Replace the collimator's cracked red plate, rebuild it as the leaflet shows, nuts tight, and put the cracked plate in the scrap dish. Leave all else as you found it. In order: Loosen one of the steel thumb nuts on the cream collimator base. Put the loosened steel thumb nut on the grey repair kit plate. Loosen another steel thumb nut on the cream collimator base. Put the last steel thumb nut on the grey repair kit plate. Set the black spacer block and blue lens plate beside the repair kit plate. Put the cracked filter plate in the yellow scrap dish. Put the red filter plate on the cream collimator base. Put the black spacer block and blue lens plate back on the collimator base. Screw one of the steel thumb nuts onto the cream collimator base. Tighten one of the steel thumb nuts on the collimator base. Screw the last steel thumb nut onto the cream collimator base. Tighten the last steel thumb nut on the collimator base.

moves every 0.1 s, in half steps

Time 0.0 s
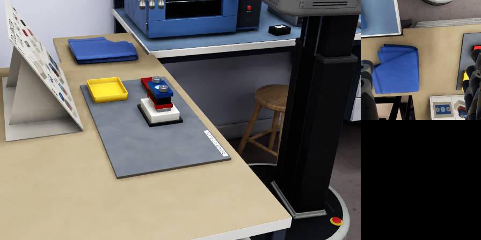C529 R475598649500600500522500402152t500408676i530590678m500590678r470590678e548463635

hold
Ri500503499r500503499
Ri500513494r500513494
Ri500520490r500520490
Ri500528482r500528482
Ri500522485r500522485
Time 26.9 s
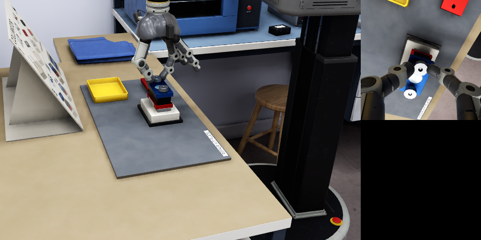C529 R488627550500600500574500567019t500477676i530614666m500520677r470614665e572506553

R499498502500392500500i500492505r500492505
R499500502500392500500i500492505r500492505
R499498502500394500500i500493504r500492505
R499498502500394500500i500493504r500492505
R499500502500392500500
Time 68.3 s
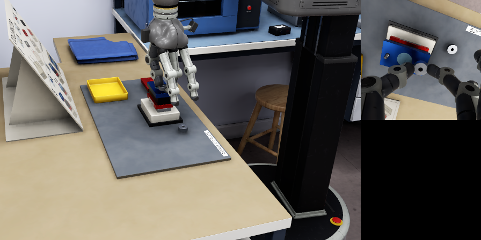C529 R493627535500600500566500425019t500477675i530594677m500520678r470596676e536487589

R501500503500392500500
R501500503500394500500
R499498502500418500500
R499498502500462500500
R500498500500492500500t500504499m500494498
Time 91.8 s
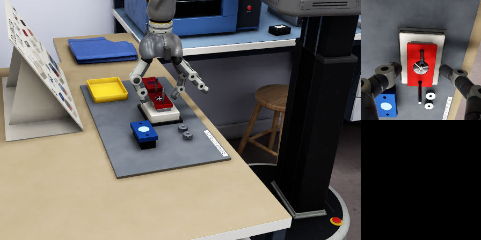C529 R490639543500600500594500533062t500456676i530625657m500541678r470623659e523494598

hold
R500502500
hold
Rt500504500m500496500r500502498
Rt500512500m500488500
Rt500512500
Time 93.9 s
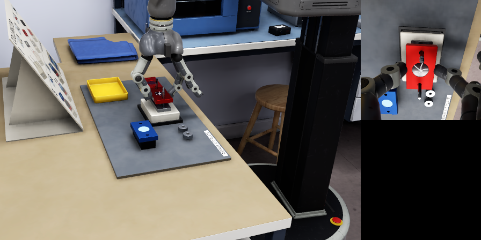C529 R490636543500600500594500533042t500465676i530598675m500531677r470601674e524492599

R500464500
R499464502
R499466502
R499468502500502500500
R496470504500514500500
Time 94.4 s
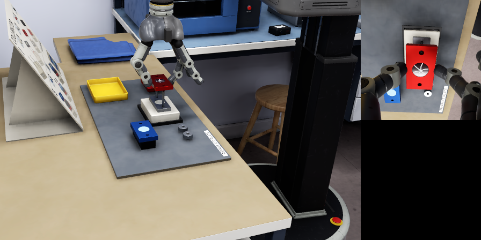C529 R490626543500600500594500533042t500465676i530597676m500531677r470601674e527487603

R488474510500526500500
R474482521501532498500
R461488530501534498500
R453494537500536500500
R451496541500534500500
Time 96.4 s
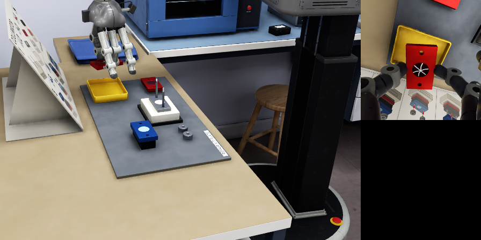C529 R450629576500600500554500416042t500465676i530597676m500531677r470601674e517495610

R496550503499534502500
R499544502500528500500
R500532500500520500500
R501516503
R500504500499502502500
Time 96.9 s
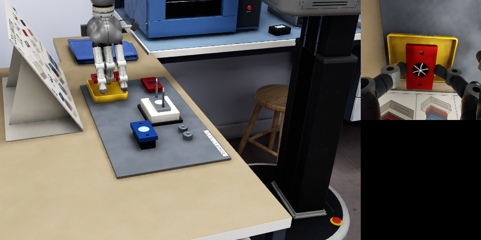C529 R449639576500600500534500406042t500465676i530597676m500531677r470601674e514501607

hold
R500498500500500500500
hold
hold
R501514498
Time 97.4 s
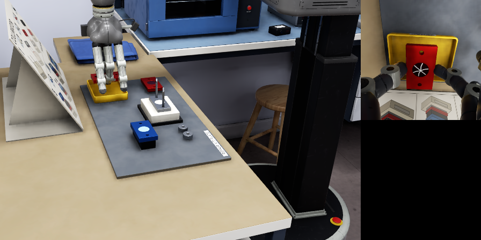C529 R449639576500600500534500406042t500465676i530597676m500531677r470601674e514501607

R501530498
R501534498
R500530500
R502522501
R500516500
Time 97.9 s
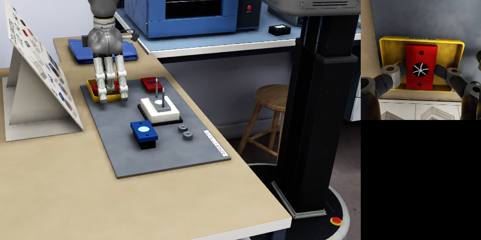C529 R449647576500600500534500406042t500465676i530597676m500531677r470601674e511507605

hold
hold
hold
R502500501500502500500t500509498i500499500m500487497r500505497
R500500500t500503499m500495499r500502499
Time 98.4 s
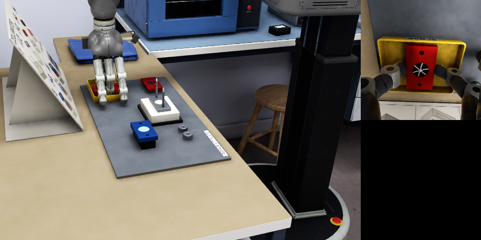C529 R449648576500600500533500406043t500465676i530597676m500531678r470602674e511507605

R500500500t500499500i500501500m500501500r500500501
Rt500498500i500501500m500502500
Rt500497500m500503500
Rt500496500m500504500
Rt500495500i500513492m500505500r500512492
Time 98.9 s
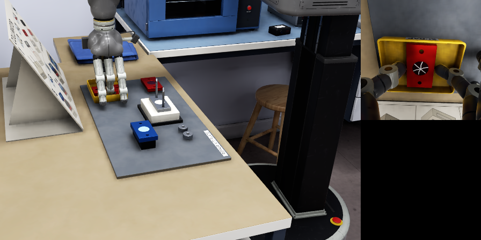C529 R449648576500600500533500406050t500462676i530598676m500535678r470601674e511507605

Rt500497500i500515491r500511493
Ri500516490m500504500r500517488
Ri500515489r500509493
Ri500513490m500501500r500507495
Rr500507494
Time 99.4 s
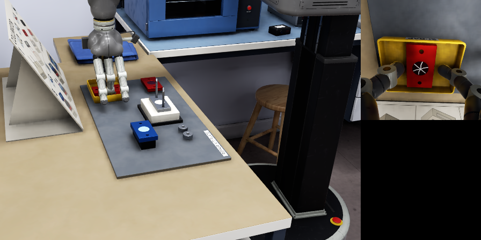C529 R449648576500600500533500406056t500460676i530621660m500539678r470618663e511507605

Rr500507494
Ri500502498
Rr500503497
R500498500
R500488500i500502498
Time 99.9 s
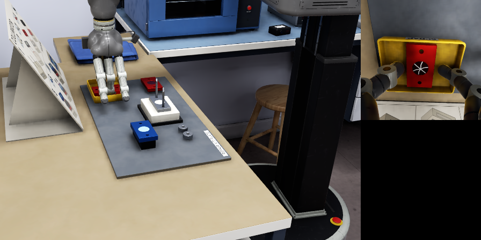C529 R449648576500600500533500406056t500460676i530622659m500539678r470624657e511507605

R500474500500496500500i500503497m500499500
R502462501500482500500
R505456503500466500500t500496500m500503500
R521454508500444500500
R538456514500424500500
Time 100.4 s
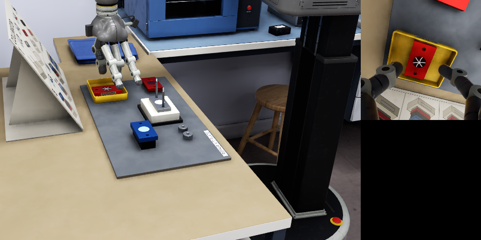C529 R452637577500600500563500422060t500457676i530622659m500541678r470624657e514499610

R556468521501416498500
R572484526501416498500e523454536
R582496529500418500500
R585500531500420500500
R581504531501424498500
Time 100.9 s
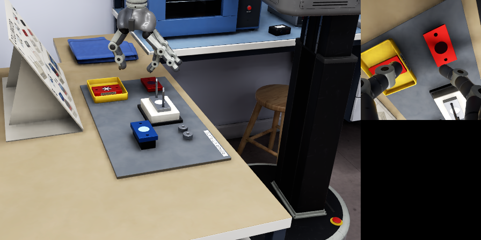C529 R473634585499600500600501492062t500456676i530622659m500542678r470624657e520486620

R572510526501430498500
R547514517501442498500
R523514507501454498500
R507510504501476498500
hold
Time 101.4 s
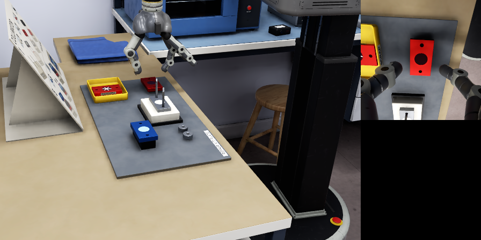C529 R482637588500600500594500534062t500456676i530622659m500542678r470625657e521484625

hold
R500500500500500500500
R500502500
R502512501
R503522499
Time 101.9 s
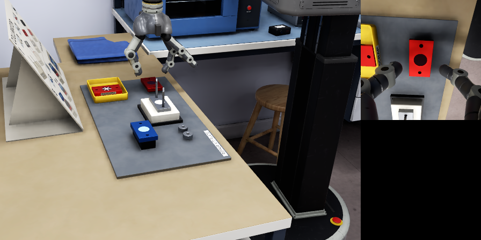C529 R483638588500600500594500534062t500456676i530622659m500542678r470625657e520485625

R501532498
R500536500
R501532503
R502526501
R500520500
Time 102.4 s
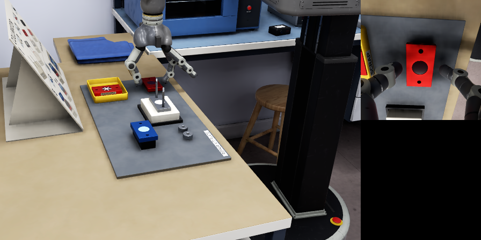C529 R483647588500600500594500533062t500456676i530622659m500542678r470625657e516491622

R500514500
R500508500
hold
hold
Rt500504500i500502498m500496500
Rt500512500m500488500
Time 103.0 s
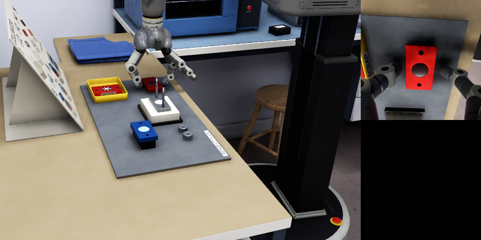C529 R483648588500600500594500533059t500457676i530622660m500540678r470625657e515492621

hold
Rt500512500i500503497m500488500
Rt500501500m500499500
Rt500505498i500501499m500489497r500496504
Rt500512496i500497502m500479493r500493506
Rt500516495i500494505m500475491r500493506
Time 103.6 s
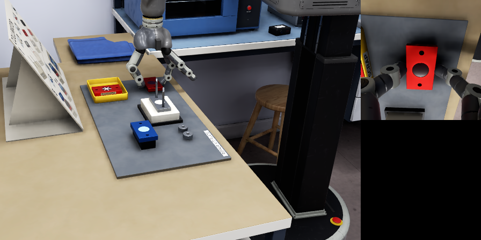C529 R483648588500600500594500533043t500465676i530619662m500532678r470622659e515492621

Ri500493506r500492506
Rt500518495i500495504m500474492r500492506
Ri500495503r500492506
Ri500496503r500492505
Ri500496502r500492505
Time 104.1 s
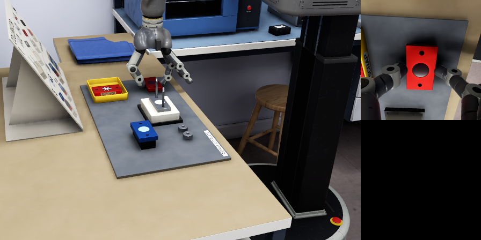C529 R483648588500600500594500533042t500466675i530609669m500531678r470610668e515492621

R500496500i500495503r500492505
R500482500i500498501m500474491r500492505
R500466500
R500444500
R500424500e538452523
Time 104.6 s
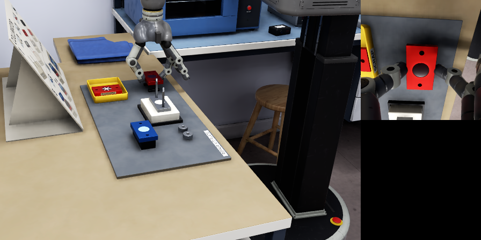C529 R483641588500600500594500533042t500466675i530602674m500531678r470600674e519487624

R503410495e547446523
R505408480e547450517
R508428453e535468493
R514456422e520490469
R516480403e505506453
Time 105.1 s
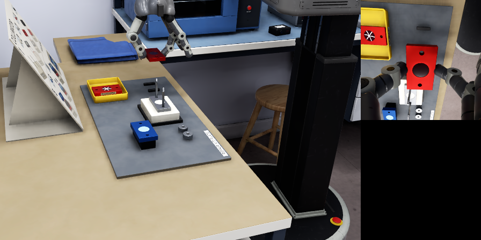C529 R485621578500600500594500533042t500466675i530603674m500531678r470600675e529477624

R516494399e497516447
R516500399e494520444
R517502402e496522445
R517504410e496522449
R516510423e496524454
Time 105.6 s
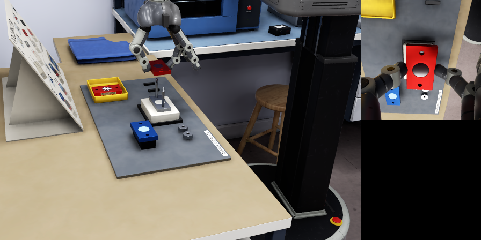C529 R489621551500600501594500533042t500466675i530603674m500531678r470600675e528482609

R510518449e493522465
R503520475e493518479
R500512491e495510491
Re498502499
hold
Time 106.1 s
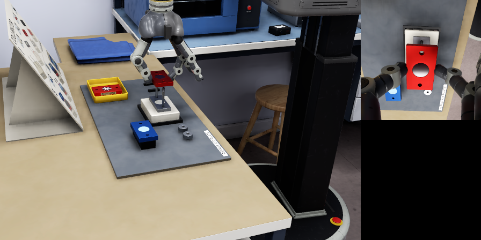C529 R490624543500600501594500533042t500466675i530603674m500531678r470600675e527486603

hold
R500500500
R500504500
R500508500
R500510500
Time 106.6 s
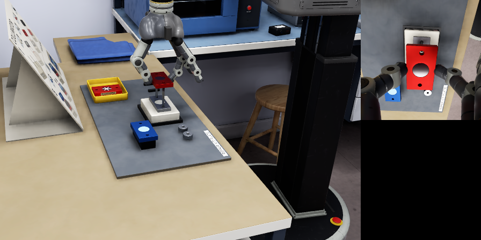C529 R490626543500600500594500533042t500466675i530603674m500531678r470600675e526487603

R500510500
R500508500
R500508500
R500510500
R500510500
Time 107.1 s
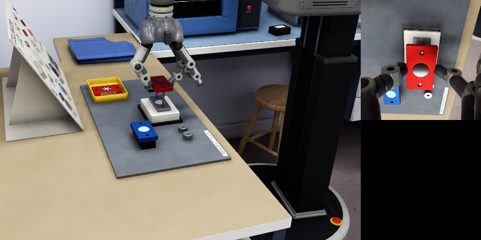C529 R490629543500600500594500533042t500466675i530603674m500531678r470600675e525489602

R500510500
R502510501
R500498500
R500498500
hold
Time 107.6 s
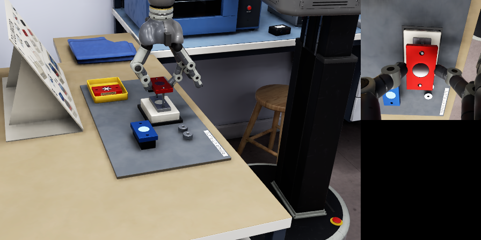C529 R490629543500600500594500533042t500466675i530603674m500531677r470600675e525489602

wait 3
R500500500498500499500
R500502500
R500502500
hold
R503502499
hold
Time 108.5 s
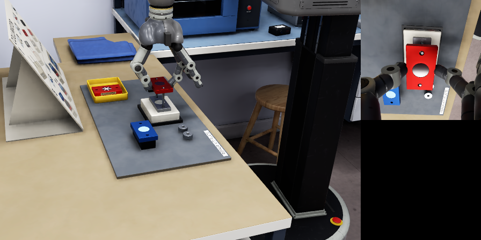C529 R490629543500600500594500533042t500466675i530603674m500531677r470600675e525489602

R502502501
R501500503
hold
R499498502
hold
R498498499
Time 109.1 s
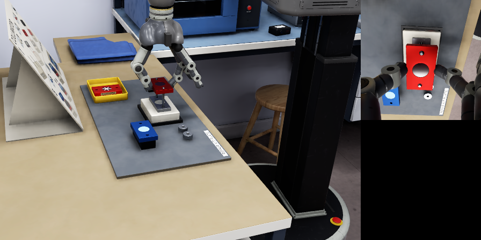C529 R490630543500600500594500533042t500466675i530603674m500531677r470600675e525489602

hold
hold
hold
R502502501
R502506501
R500510500
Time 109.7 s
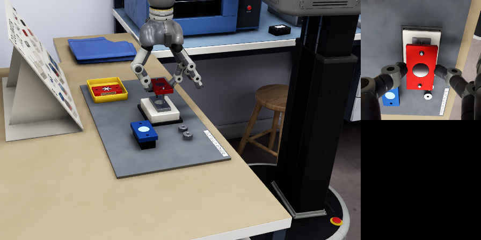C529 R490630543500600500594500533042t500466675i530603674m500531677r470600675e524490602

R500510500
R500510500
R500510500
R500510500
R500510500
